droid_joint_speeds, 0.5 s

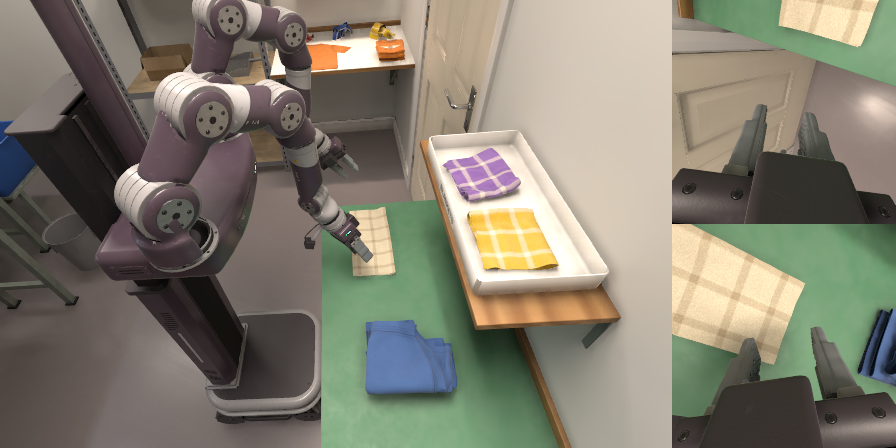R joints -45 45 57 73 66 -29 -58, 395 10 844, 50 -13 -86, 47 -79 39, 52. L joints 36 28 76 83 -31 -44 -97, 378 326 878, 61 1 -79, -79 0 -61, 34. Torso joints 835. Base. Camera 371 -630 1653, -4 68 -73, 100 -2 -7

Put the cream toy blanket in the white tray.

[-0.04, 0.26, -0.44, -0.02, 0.64, 0.31, -0.05, 0.36, 0.02, -0.20, -0.14, 0.19, -0.09, 0.26, 0.10, 0.60, 0.000, 0.000, 0.000, 0.000]
